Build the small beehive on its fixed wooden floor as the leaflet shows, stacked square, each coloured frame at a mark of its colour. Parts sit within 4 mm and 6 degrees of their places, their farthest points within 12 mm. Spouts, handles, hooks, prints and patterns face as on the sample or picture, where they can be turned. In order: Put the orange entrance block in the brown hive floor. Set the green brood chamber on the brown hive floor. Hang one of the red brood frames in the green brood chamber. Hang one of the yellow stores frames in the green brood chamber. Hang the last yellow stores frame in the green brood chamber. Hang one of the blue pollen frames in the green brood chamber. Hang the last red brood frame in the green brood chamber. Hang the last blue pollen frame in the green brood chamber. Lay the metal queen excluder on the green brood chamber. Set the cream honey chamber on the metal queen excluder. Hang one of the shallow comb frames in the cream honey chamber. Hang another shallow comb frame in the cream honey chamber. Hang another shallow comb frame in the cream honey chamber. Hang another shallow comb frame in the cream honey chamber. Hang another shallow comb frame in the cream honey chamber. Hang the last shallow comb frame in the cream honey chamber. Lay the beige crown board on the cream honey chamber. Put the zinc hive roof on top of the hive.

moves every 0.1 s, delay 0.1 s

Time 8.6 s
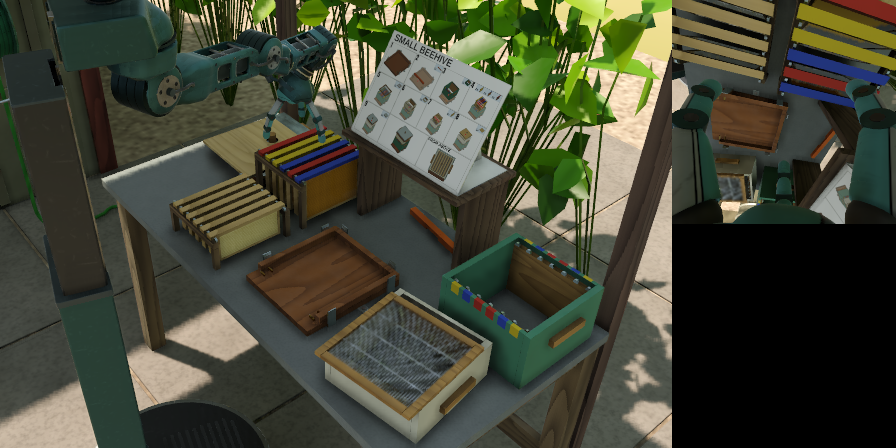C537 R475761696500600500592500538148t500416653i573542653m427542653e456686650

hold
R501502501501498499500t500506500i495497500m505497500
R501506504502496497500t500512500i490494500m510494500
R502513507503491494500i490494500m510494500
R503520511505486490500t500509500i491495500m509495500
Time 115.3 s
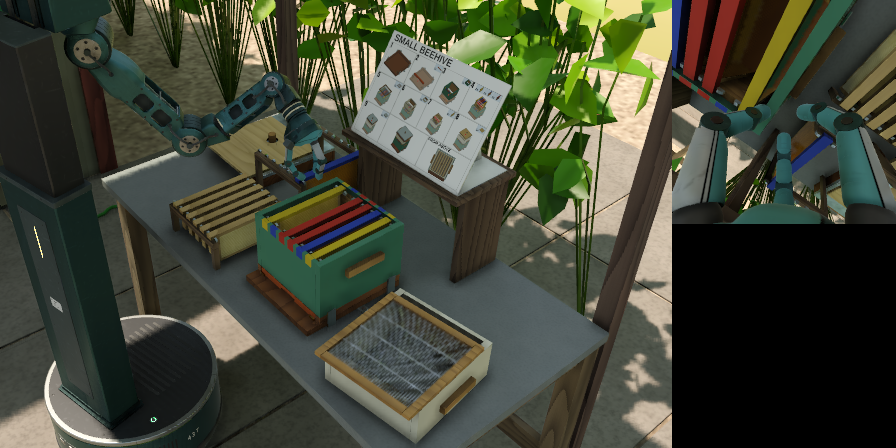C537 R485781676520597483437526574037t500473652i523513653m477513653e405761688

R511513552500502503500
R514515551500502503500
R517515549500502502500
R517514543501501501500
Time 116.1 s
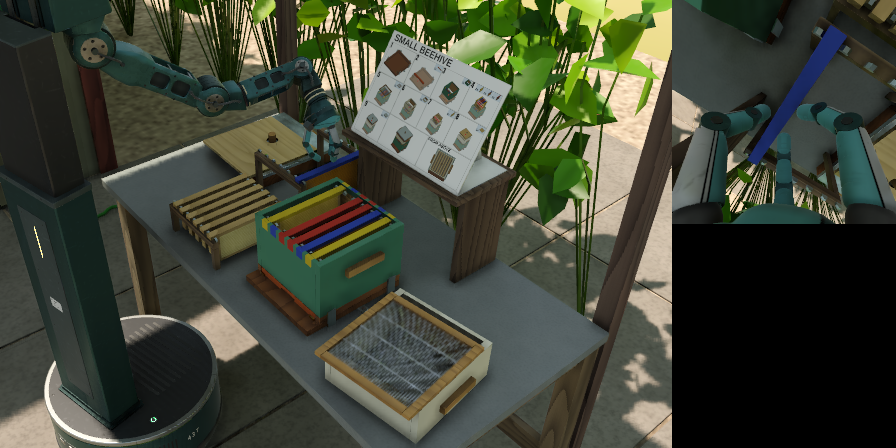C537 R495792713513598482440522577037t500473652i523513653m477513653e417742709

hold
hold
hold
hold
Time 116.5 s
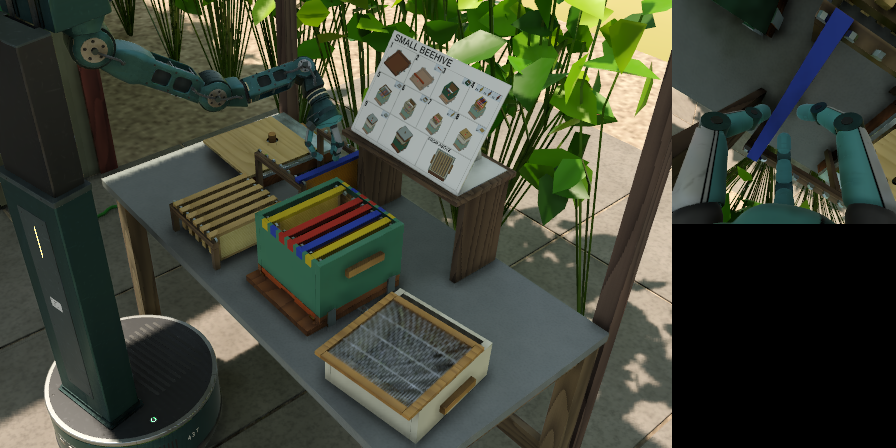C537 R496793715513598483440522577037t500473652i523513653m477513653e418741709

hold
hold
hold
R500503500
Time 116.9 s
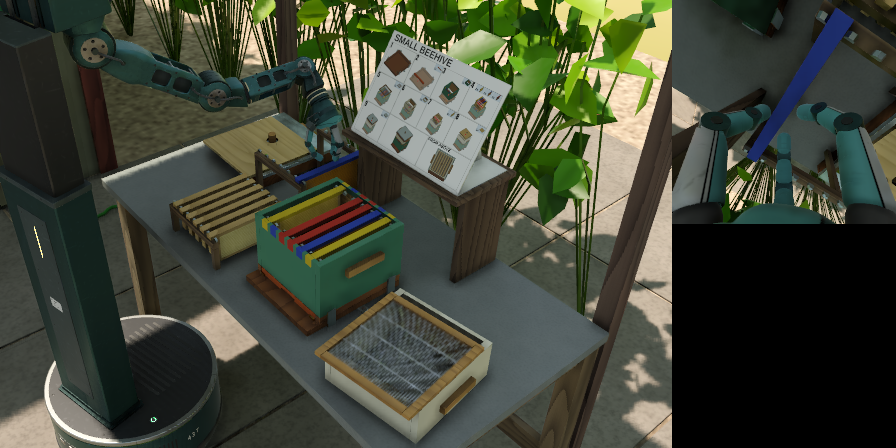C537 R496793715513598483439522577037t500473652i523513653m477513653e418741709

R500506500
R500510500
R500512500
R500513500
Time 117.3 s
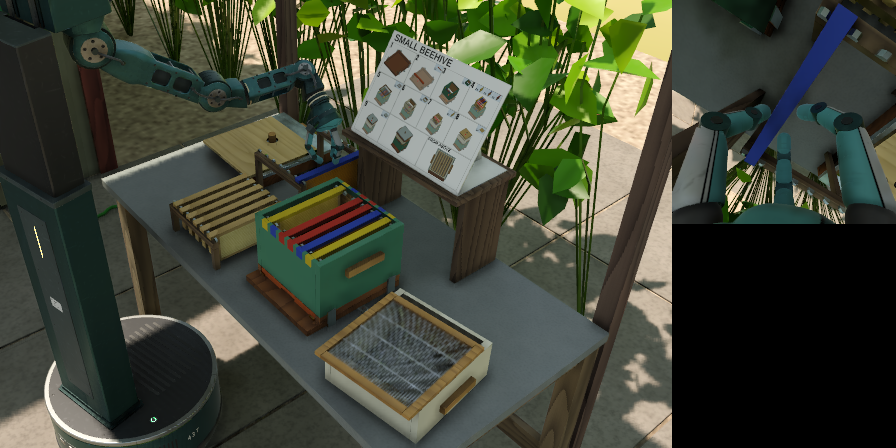C537 R496796715513598483439522577037t500473652i523513653m477513653e418741709

R500511500
R500508500
R500505500
hold
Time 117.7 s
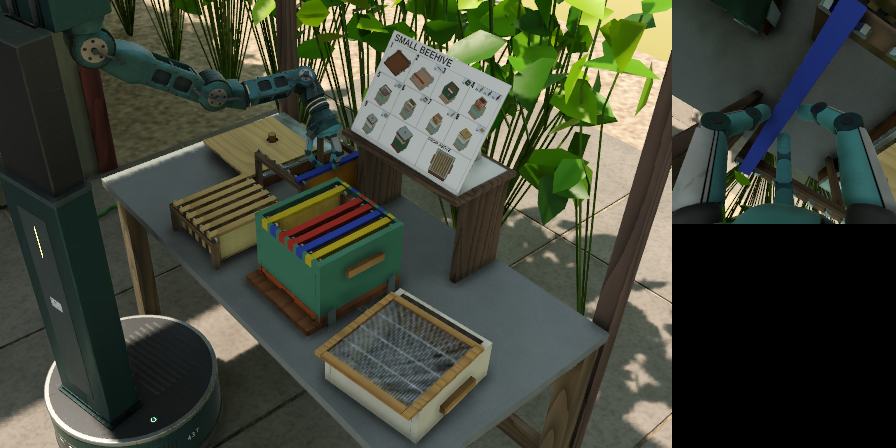C537 R496800715513598483439522577037t500473652i523513653m477513653e419740709

hold
Rt500502500i497498500m503498500
Rt500505500i495497500m505497500
hold
Rt500501499i499499499m501499499
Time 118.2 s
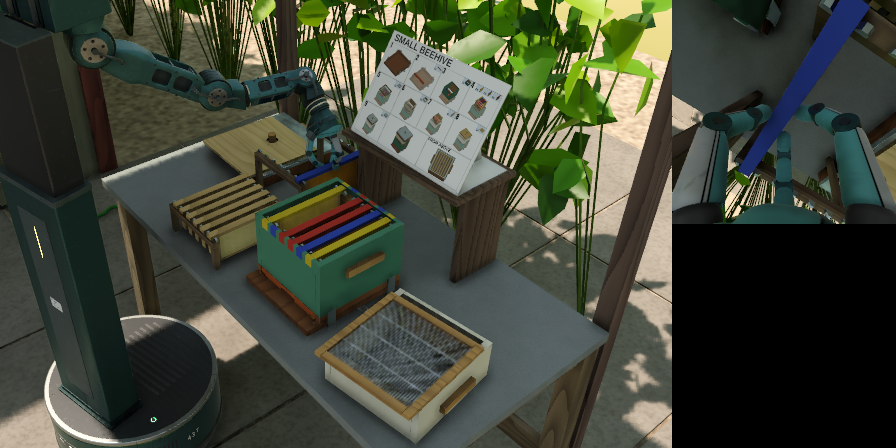C537 R496800715513598483439522577031t500475653i520512653m480512653e419740710

Rt500508497i490494495m510494495
Rt500516492i480489488m520489488
Rt500521490i475486484m525486484
Ri479488487m520488487
Rt500523489m519489488
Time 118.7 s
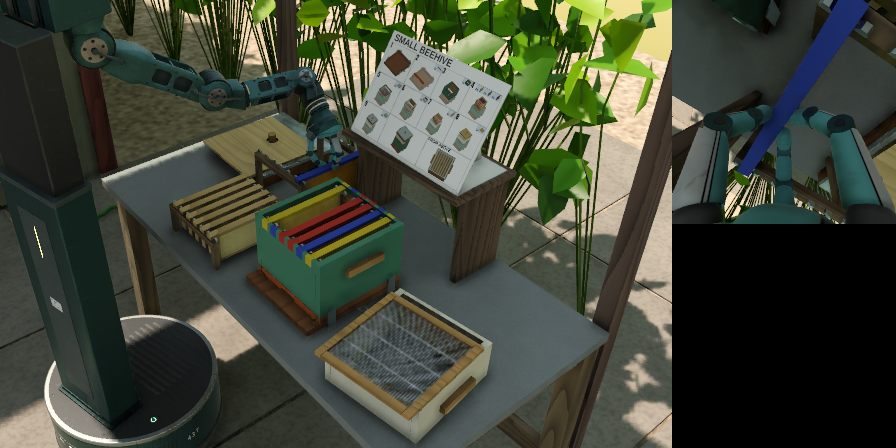C537 R496800715513598483439521577019t500475652i512507649m487507649e419740710

hold
hold
R501496499
R500491500
R500483500
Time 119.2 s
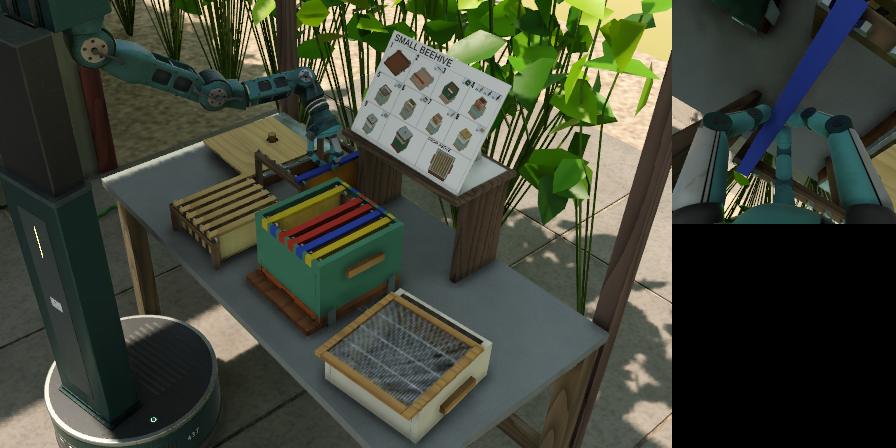C537 R496800715513598483439521577018t500474652i511506649m489507649e419740710

R499475501
R498466502499500499500
R497456504
R497449504
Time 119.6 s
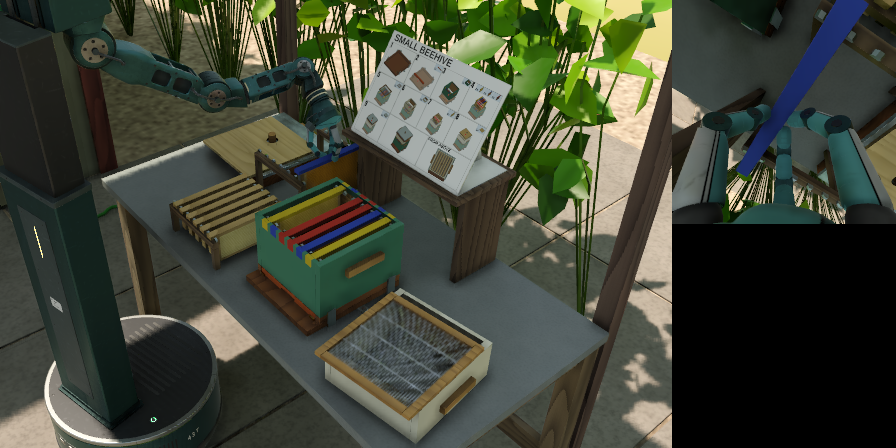C537 R496791715514598483440522577017t500474653i511506649m489506649e418741710

R497447503
R495449499
R492452494500499501500
R486460484499498501500
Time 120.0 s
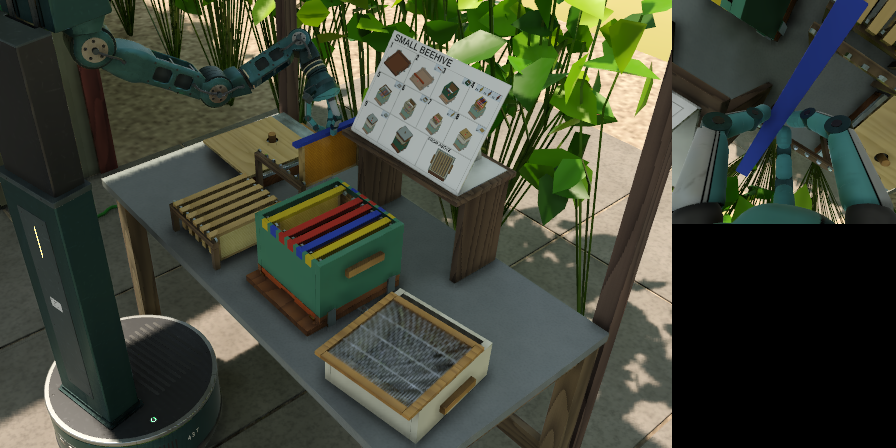C537 R494770716514597482440523576017t500474653i510506649m489506649e419738711

R480468475498497501500
R475477466498496501500
R473482460498496501500
R476486454497497500500
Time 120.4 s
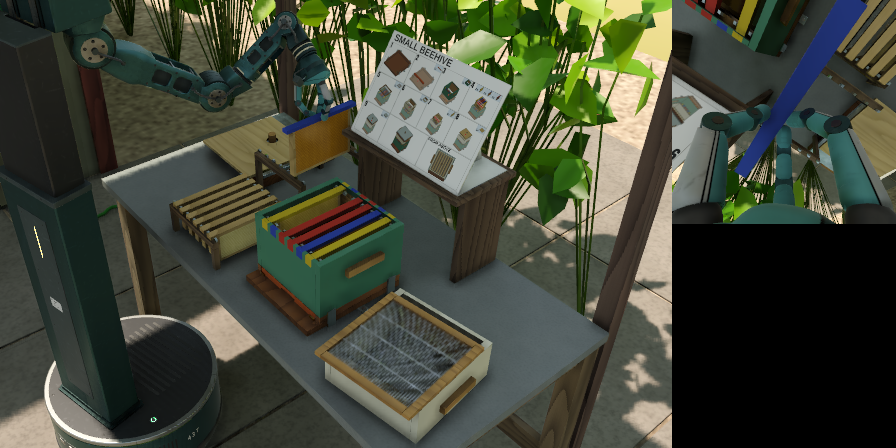C537 R487756707514597482436523573016t500474653i510506649m490506648e418742708

R481487451497497499500
R489488449498498498500
R495489448498500497500
R502490447499502497500
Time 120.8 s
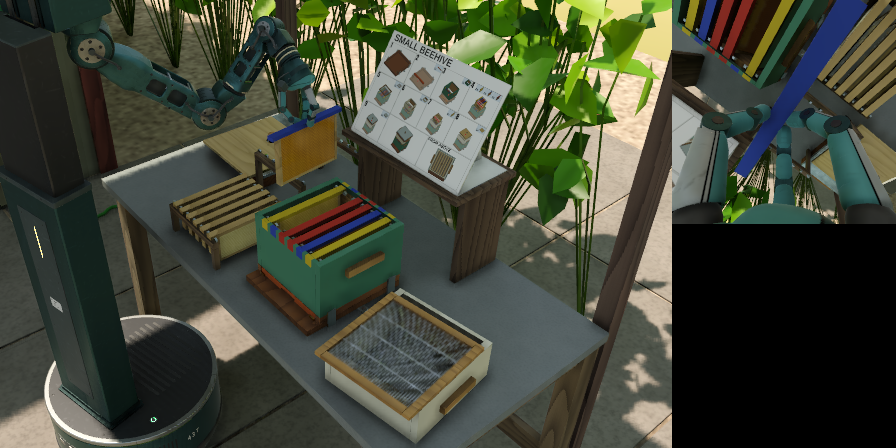C537 R479751688516597480433526570016t500474653i510506649m490506648e416749698

R506492447
R510496447501503500500
R513500448502504501500
R513502454503504502500
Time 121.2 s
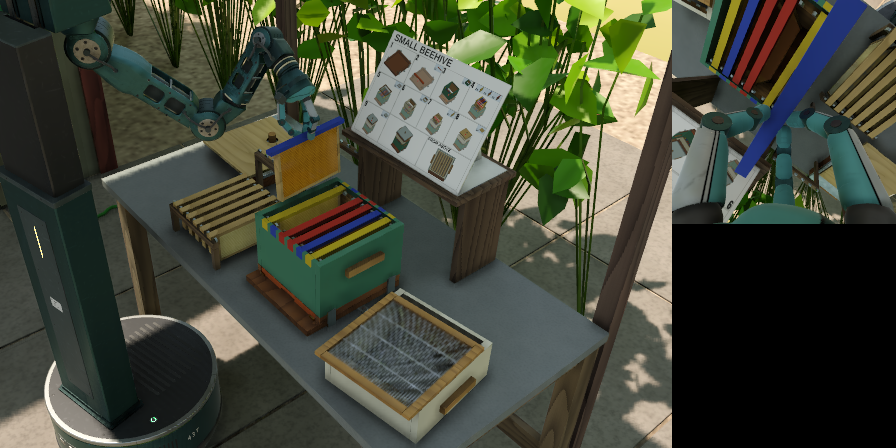C537 R481748666518596479436528572016t500474653i510506649m490506648e418749686

R512503462503503502500
R508502473502503501500
R505502483501502501500
R502500493
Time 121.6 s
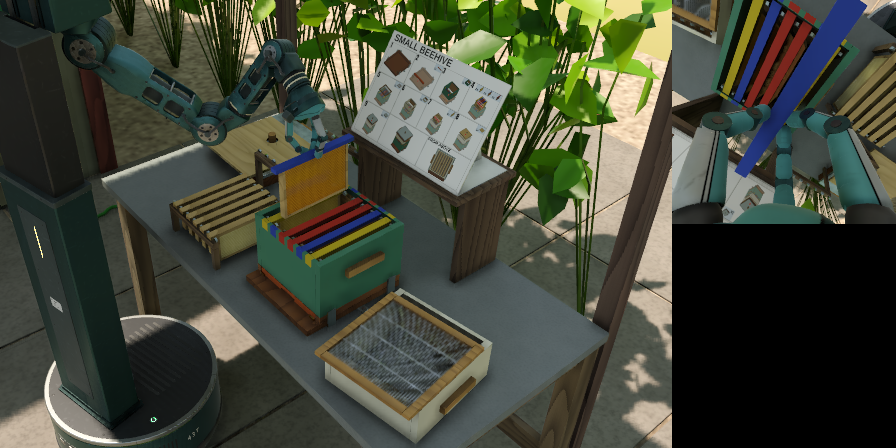C537 R485749649514597483439522576016t500474653i510506649m490506648e422746675

hold
hold
hold
hold
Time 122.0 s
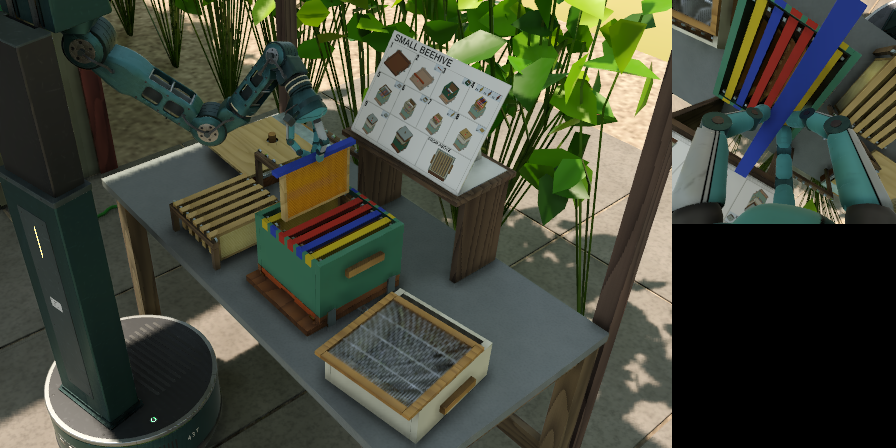C537 R486750647513598483439522576016t500474653i510506649m490506648e422745674

R500503500t500520492i488493492m511494493
R500509500499500500500t500517493i492495494m508496495
R500519500t500515494i494497496m505497497
R500529500499499500500t500514495i496498498m503498498
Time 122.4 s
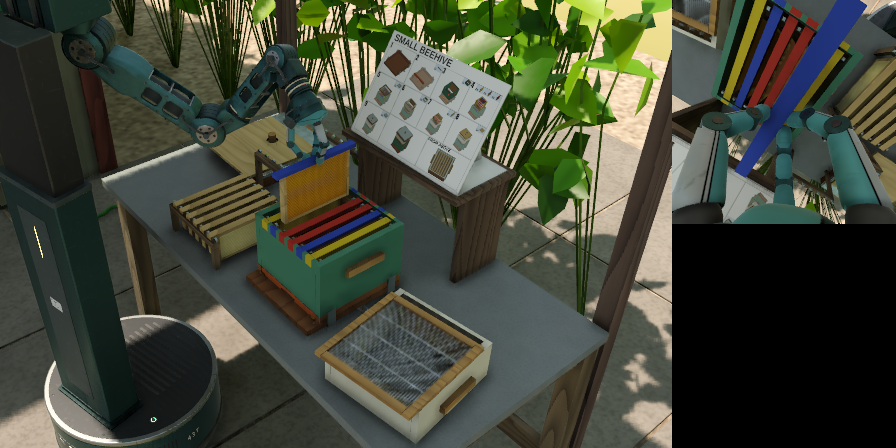C537 R486752647513597482439522576016t500473653i510506648m490506648e421746674

R500541500t500513496i497498499m502499499
R500549500499500500500t500512496i498499499m501499499
R499550500i499499499m501500500
R499546501t500511496
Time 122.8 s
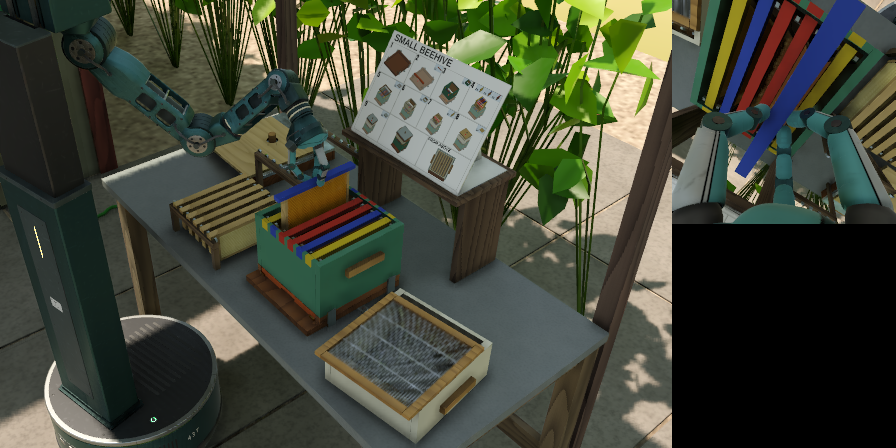C537 R486770647513597481439523576018t500473653i511506649m489506649e414754675

R500538500500500500500i499500499m500500499
R500530500m500500499
R500520500
R500513500t500510497
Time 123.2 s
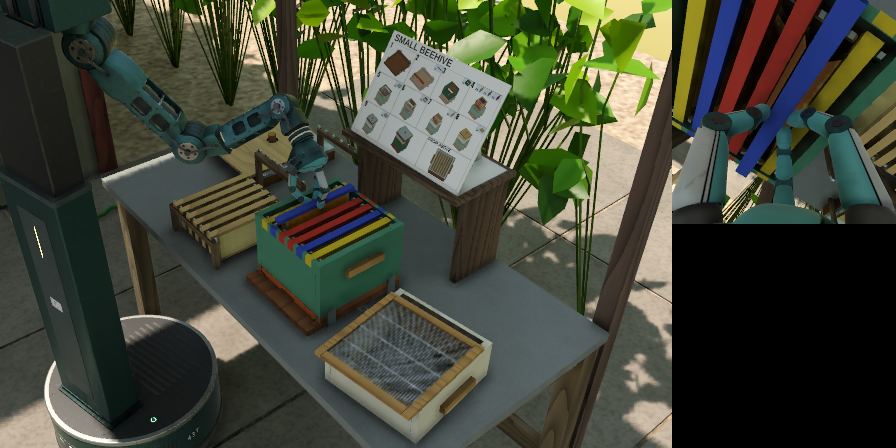C537 R486785647513597481439523576019t500473653i511506649m489506648e408759675

R500507500i499500500m500500501
R500504500
R500498499t500508497i502501501m498501501
R500493499t500504498i506504502m494504502
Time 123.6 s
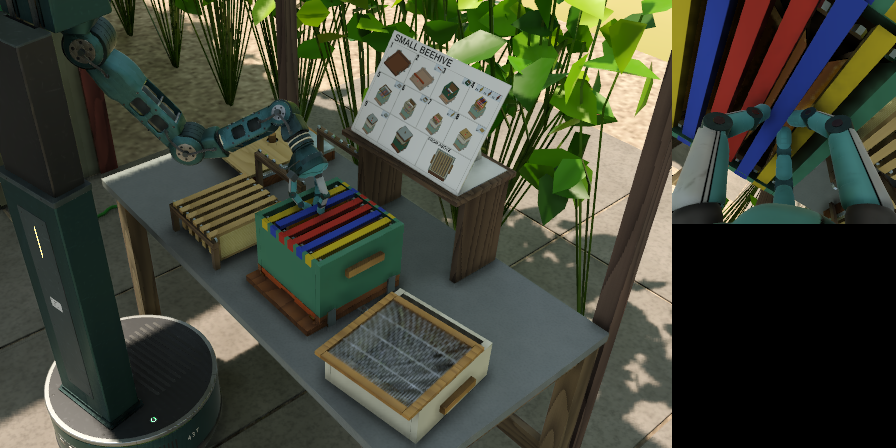C537 R486788647513597481439523576019t500473653i512507649m488507650e407760675

R500490499t500502499i509505503m491505503
R499490500i509505502m492505502
R499493500i506504502m494503502
Ri503502501m498501501
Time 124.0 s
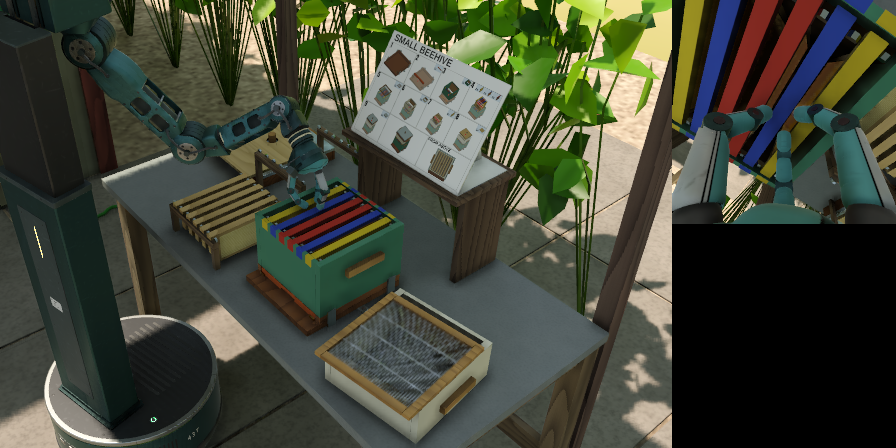C537 R486785647513597481439523576031t500475652i520512652m480512652e408760675

Ri501500500
hold
hold
hold
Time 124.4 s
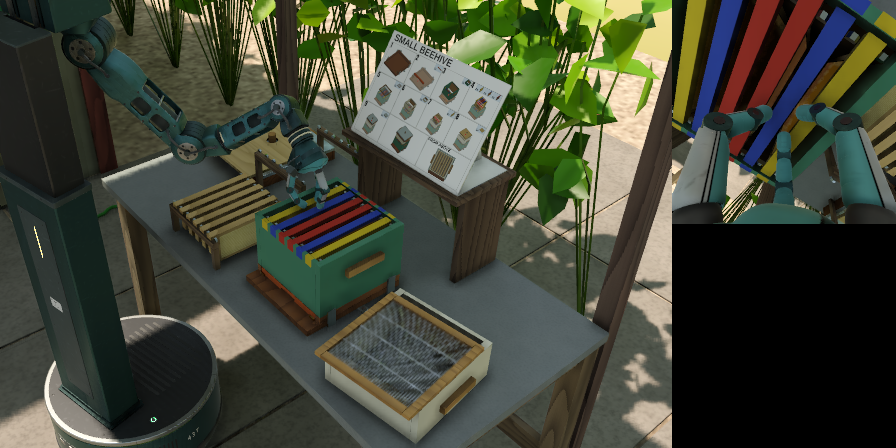C537 R486784647513597481439523576033t500475652i522513652m479512653e408759675

hold
hold
hold
hold
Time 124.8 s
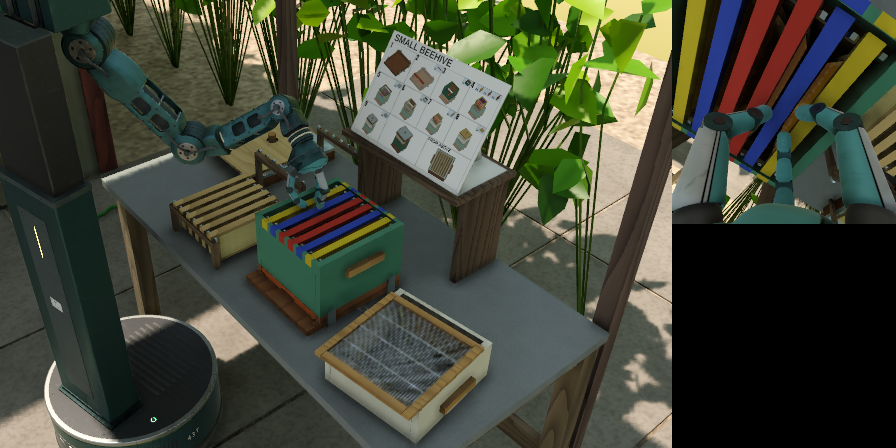C537 R486784647513597481439523576033t500475652i522513652m479512653e408759675

hold
R498498504501499500500
R494495509503498500500t500502500i498499500m501499500
R487493518506495501500t500503499i496498499m505497498
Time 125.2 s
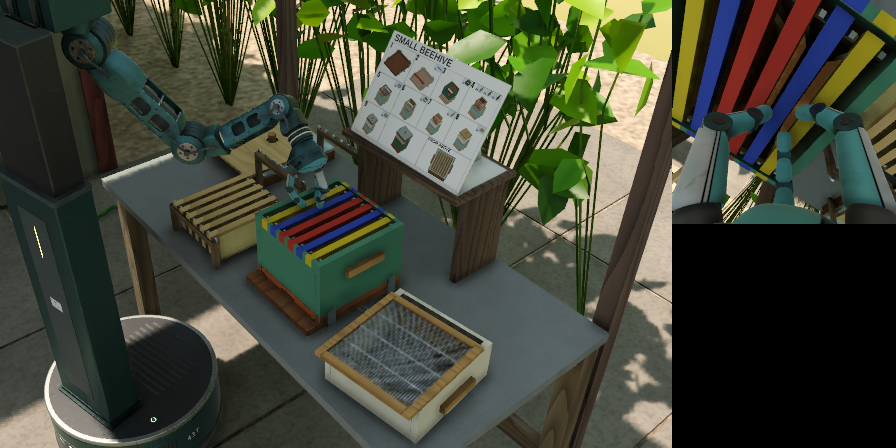C537 R486784648513598482438522575033t500475652i522513652m479512653e408760675

R481491527509492501500t500501500i499499500m501499500
R474491536512489501500
R469491542513488501500
R467493545514487502500
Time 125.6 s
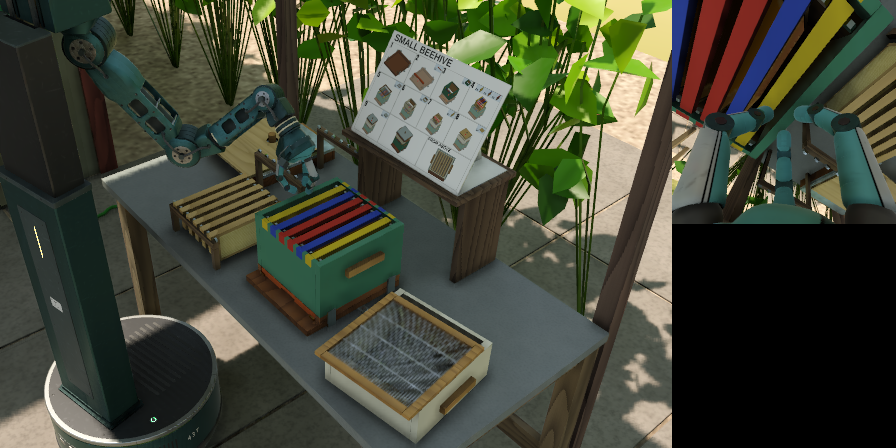C537 R477781660514599497429512570029t500477652i520511652m481511653e404763676

R467495545514486502500
R466496546514487502500
R466497546514487503500
R466498547513488503500
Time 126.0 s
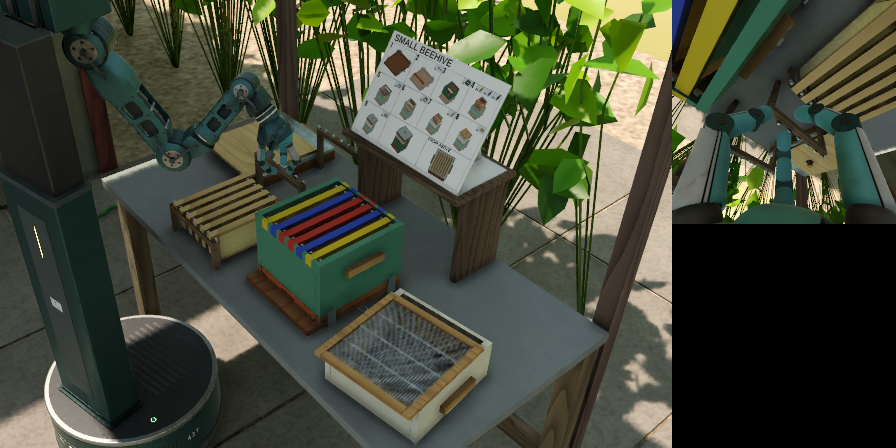C537 R463778680511598518417499556030t500477652i520512652m480511653e396767679

R467499547513488503500
R467500547513489503500
R467500547513489503500
R467500547512489503500
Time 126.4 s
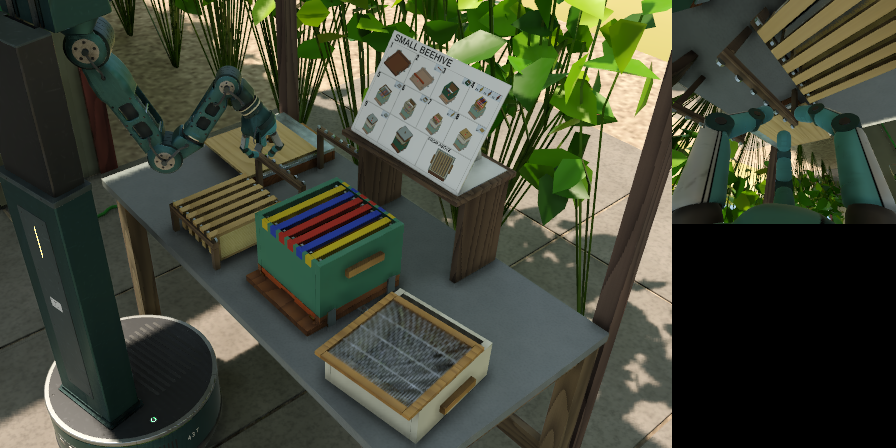C537 R450778699503593536410487541030t500477652i520512652m480511653e389771681

R467500547512489504500
R468500547512489504500
R469500547512489505500
R469500548512489505500
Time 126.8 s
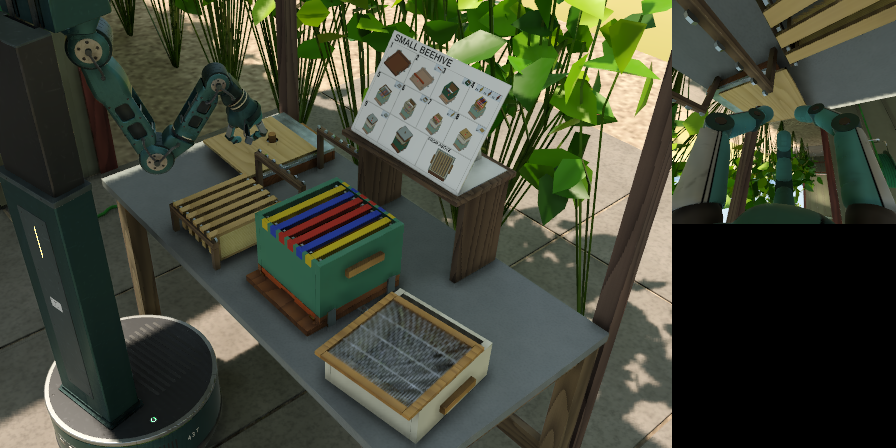C537 R436778719492586550405478523030t500477652i520512652m480511653e382773685

R469500548512490505500
R469500548511490505500
R470500548511489506500
R470501548511489506500
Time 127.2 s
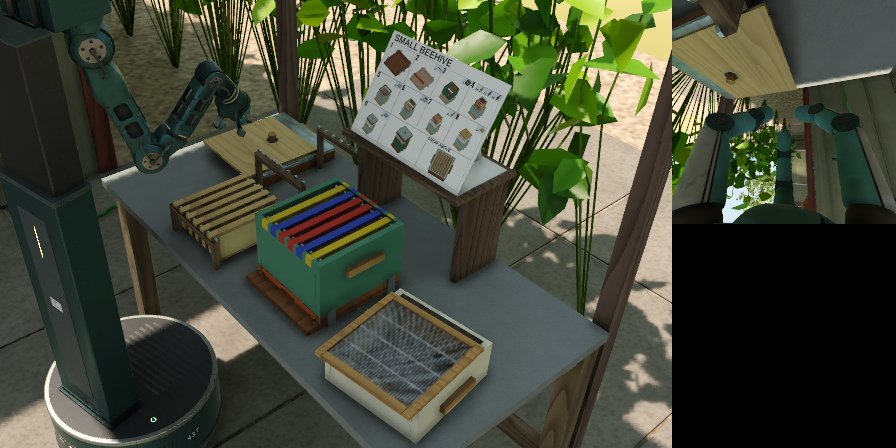C537 R423777740478576561405469504030t500477652i520512652m480511653e377775687

R470501548511489506500
R470501549511488507500
R471501549511488508500
R471502549512487508500
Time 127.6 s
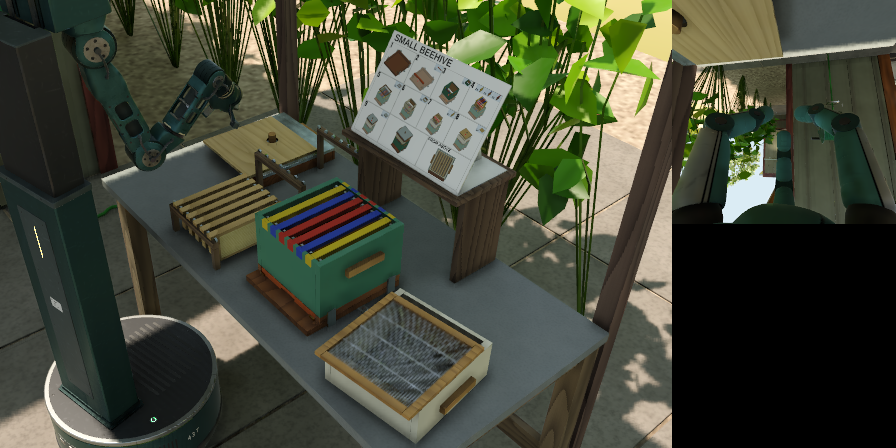C537 R410777760460564566410461483030t500477652i520512652m480511653e374775691

R472502549512486508500
R472502549513485509500
R473502550513485510500
R476502545513486509500
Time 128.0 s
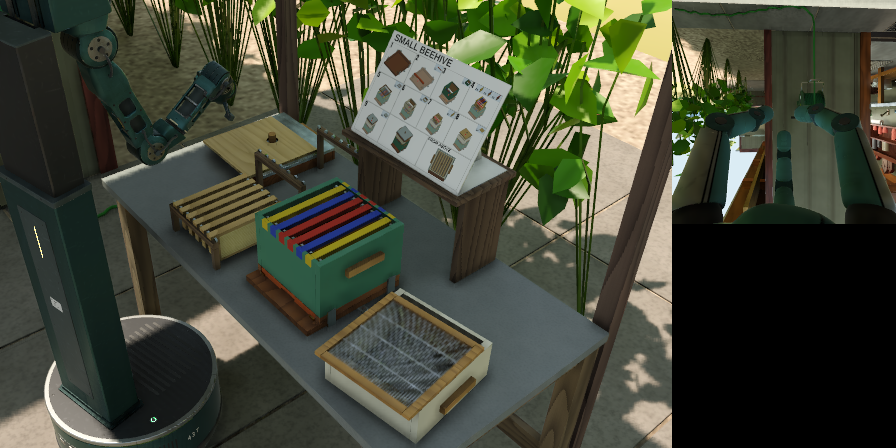C537 R397778780439546565421455458030t500477652i520512652m480511653e374774696

R480501539511488508500
R486501528508492506500
R492500518506495504500
R497500508
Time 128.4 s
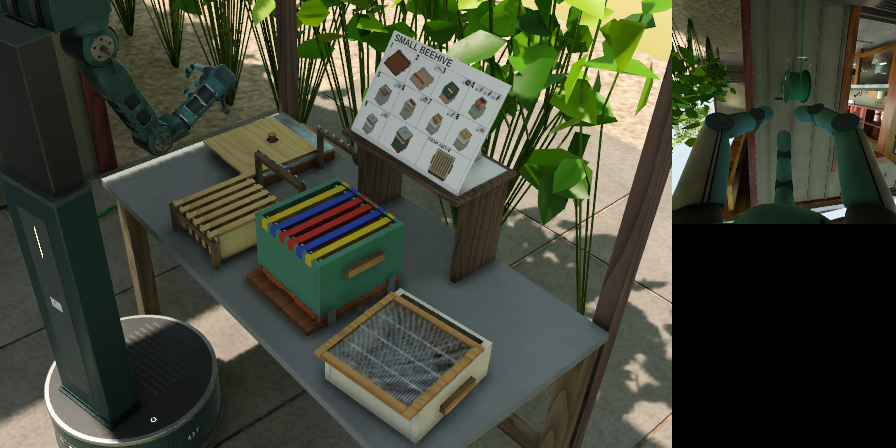C537 R389778795425530559434454440030t500477652i520512652m480511653e377771703

R499500503
hold
hold
hold
B497500494
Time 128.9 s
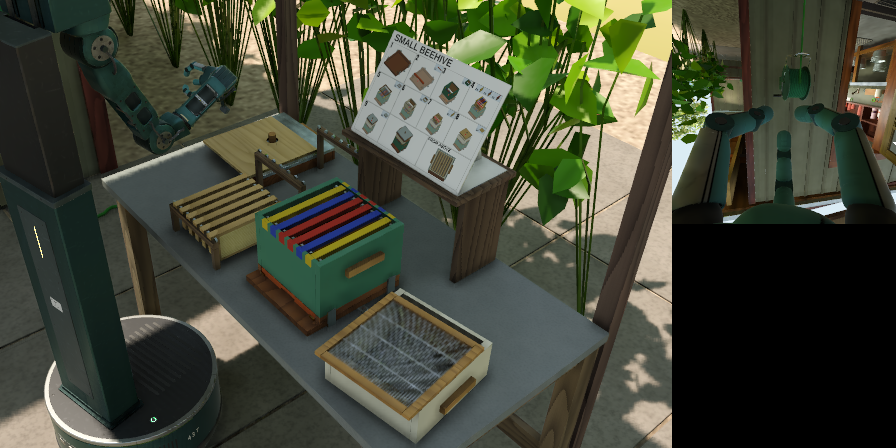C537 R388778796425528559435455439030t500477652i520512652m480511653e378771704

B490500484
B482500471
R500498497 B476501459
B470501448
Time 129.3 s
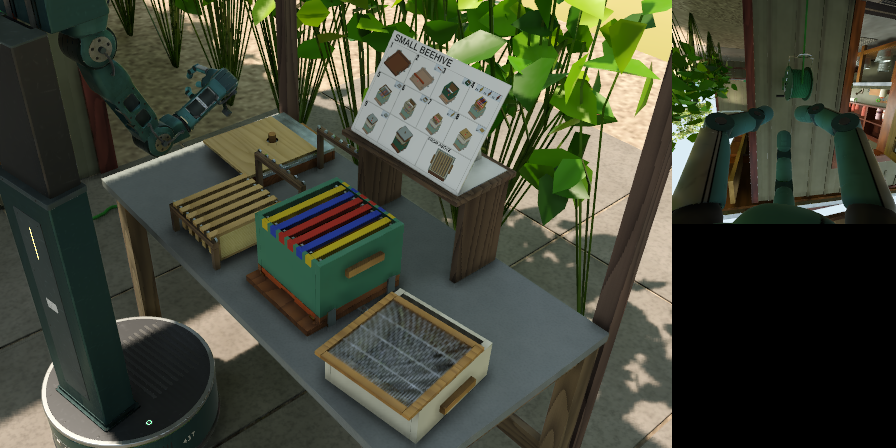C537 R392778792427528562433455442030t500477652i520512652m480511653e377771700

R501499498 B464502440
B459502433
B455503425
R499499499 B452503421
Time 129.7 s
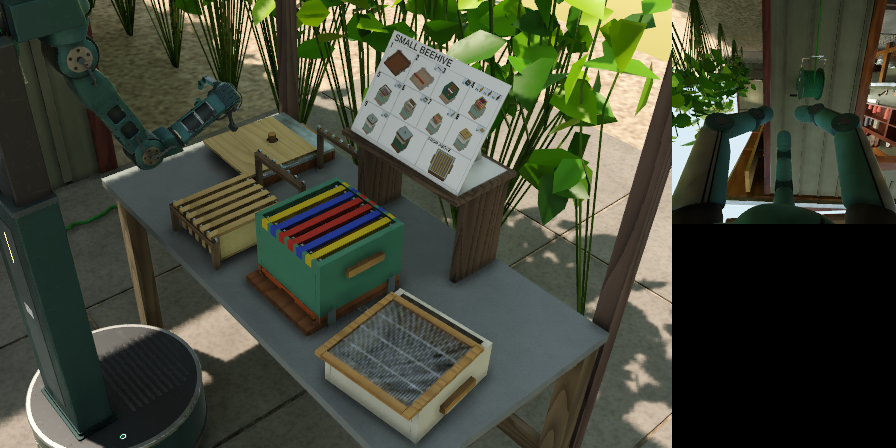C537 R403778771438528573424455454030t500477652i520512652m480511653e373771683

B451504418
B450504418
B451504418
B452504422
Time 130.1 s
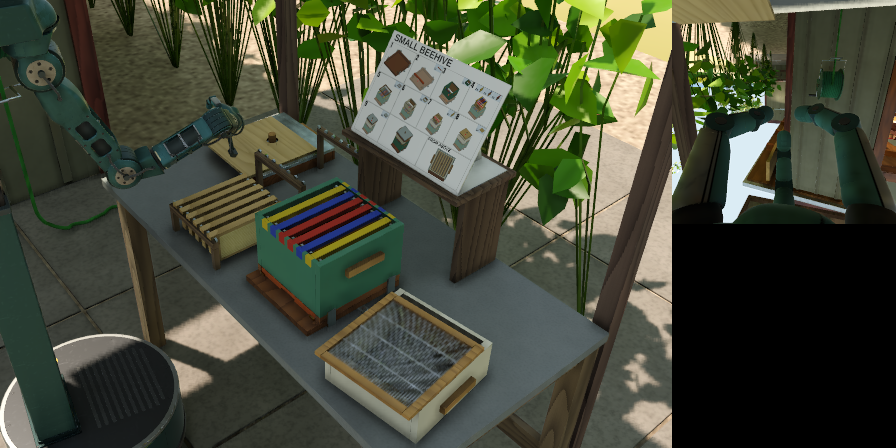C537 R412778739457528586415455473030t500477652i520512652m480511653e363771661

B455504426
B459503434
B464502442
B469502450
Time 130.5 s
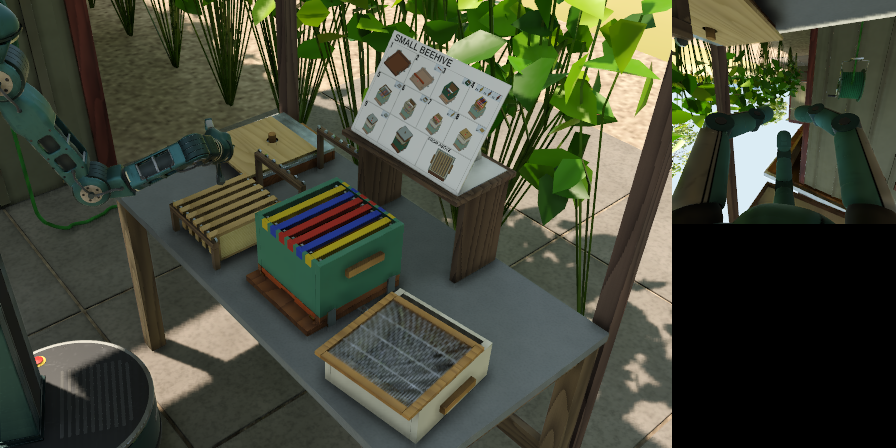C537 R413777709477528593411455492030t500477652i520512652m480511653e349771643

R501501502 B475502459
B482501470
B489501483
R501501502 B497501492
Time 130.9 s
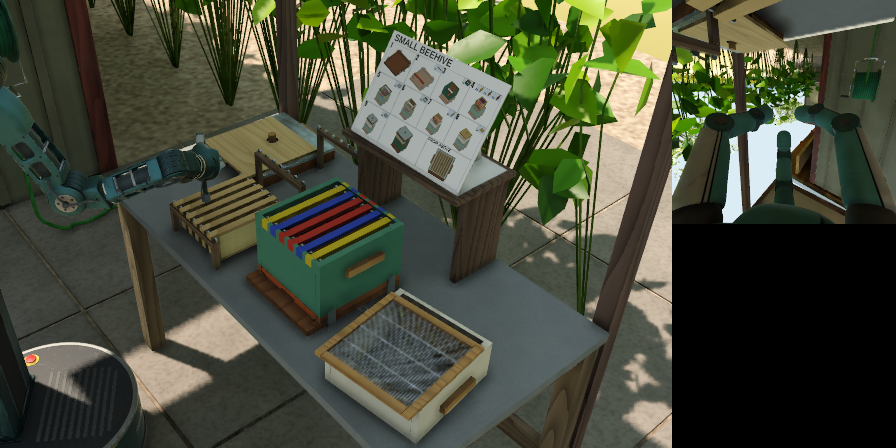C537 R411777692489528595411455503030t500477652i520512652m480511653e339771635

B504501492
B512501484
B520500471
B528500460
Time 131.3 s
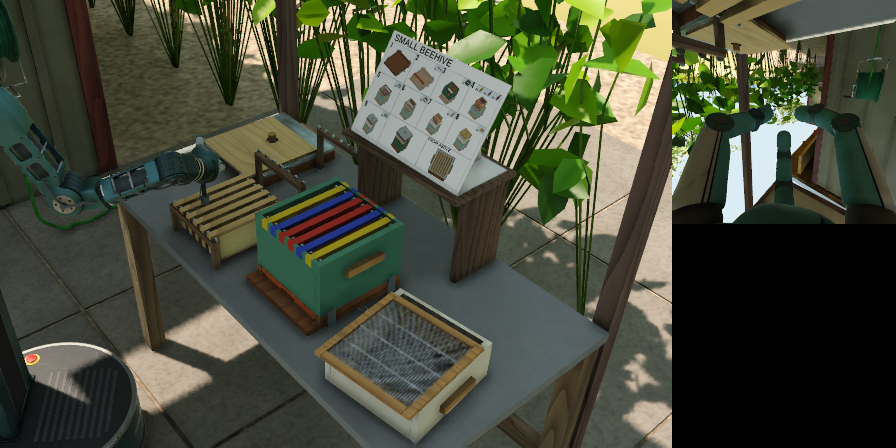C537 R413777690491529595411455505030t500477652i520512652m480511653e339771634

R502501498 B535499449
B541498441
B547497433
B552497428
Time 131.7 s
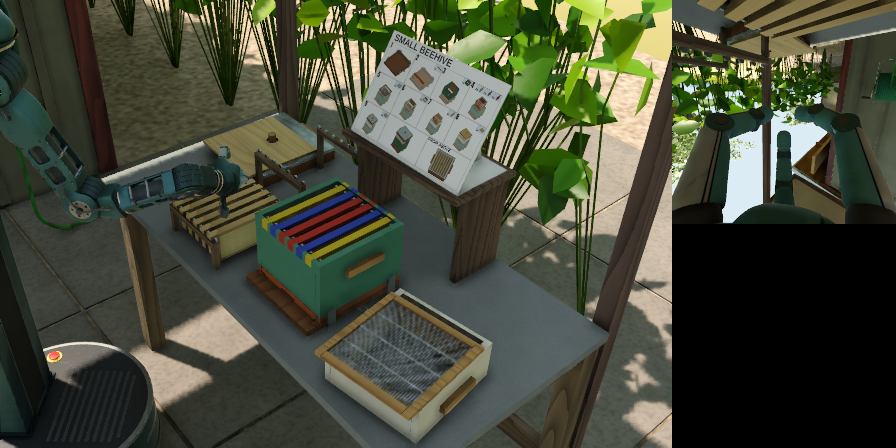C537 R433778674503529596412455516030t500477652i520512652m480511653e353771627

R501500499 B556496423
R501500498 B560495417
B563494414
B565494413
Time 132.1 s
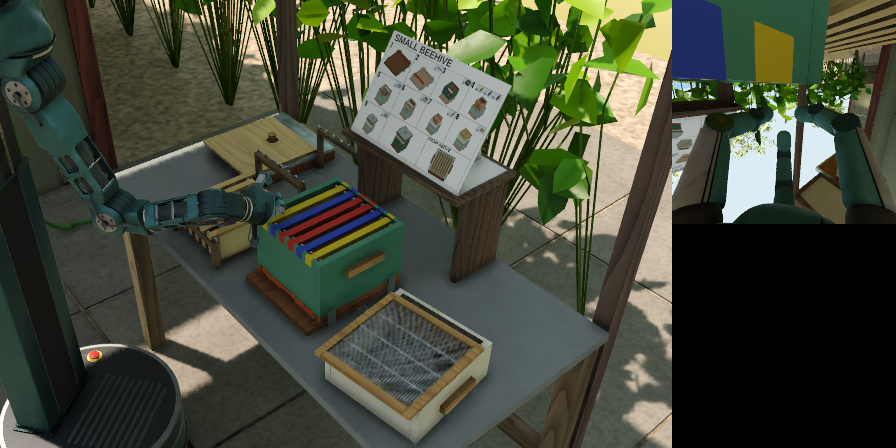C537 R462778642522529593417455534030t500477652i520512652m480511653e374771613

B565494413
B565494414
B564494417
B562494420
